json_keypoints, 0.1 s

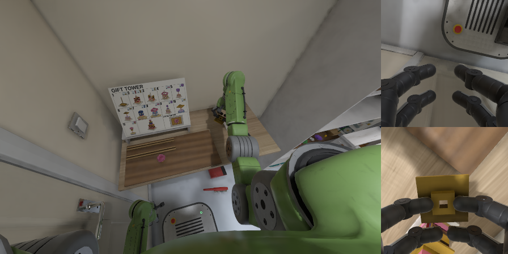R 549 -323 1037, 0 2 -100, 78 63 1, 20, tips 18 -19 131, 18 17 130, -18 10 129, -18 -10 129. L 196 191 690, 0 0 -100, -98 -20 0, 21, tips 18 18 146, 18 -18 147, -18 -18 147, -18 18 147. Base. Head -14 53. Camera 104 -18 1621, 58 -14 -80, -24 -97 0
{"right": {"points": [549.5, -325.4, 1156.7, 534.1, -335.1, 1036.4, 564.8, -310.2, 1037.0], "thumb": [17.9, -18.5, 130.9], "index": [18.4, 17.0, 130.4], "middle": [-18.4, 10.0, 128.5], "ring": [-18.4, -10.0, 128.5]}, "left": {"points": [195.6, 190.4, 810.4, 175.9, 186.7, 690.4, 215.6, 194.7, 690.4], "thumb": [18.4, 18.4, 146.4], "index": [18.4, -18.1, 146.8], "middle": [-18.4, -18.1, 146.8], "ring": [-18.4, 18.0, 146.6]}, "base": [0.0, 0.0, 0.000], "head": [-0.242, 0.930]}

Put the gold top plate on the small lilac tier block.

{"right": {"points": [563.3, -365.1, 1169.8, 553.0, -368.3, 1049.6, 574.2, -356.3, 1050.0], "thumb": [18.0, -14.6, 129.0], "index": [18.4, 10.2, 127.6], "middle": [-18.4, 9.8, 128.6], "ring": [-18.4, -10.4, 128.6]}, "left": {"points": [195.7, 190.3, 810.4, 175.9, 186.6, 690.4, 215.8, 194.7, 690.5], "thumb": [18.4, 18.3, 146.4], "index": [18.4, -17.7, 146.9], "middle": [-18.4, -17.7, 146.9], "ring": [-18.4, 17.7, 146.9]}, "base": [0.2, 0.0, 0.000]}
